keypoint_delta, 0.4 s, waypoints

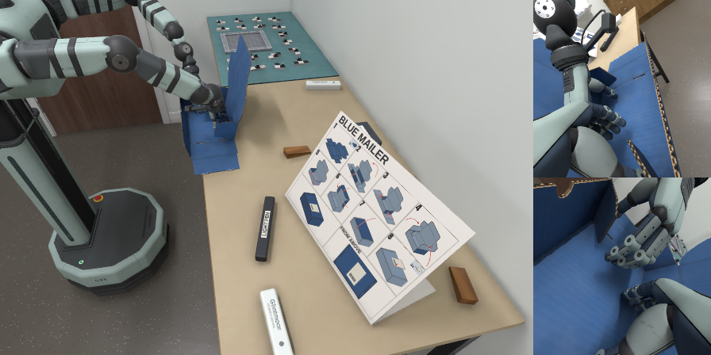R -180 717 994, 3 100 -2, 1 2 100, 81, tips 13 -7 104, 18 87 105, 3 87 104, -10 87 102. L -267 686 1059, -12 99 -12, -68 0 73, 60, tips 11 -3 104, 17 -76 105, 3 -76 105, -10 -76 102. Base. Camera 1511, 1 71 70, 100 -1 0

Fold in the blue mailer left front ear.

R500514505496495488498505487t500500500i500500500m495509501r500500500 L495503492501500498495501504t502499501i500500500r500499500 B500500500
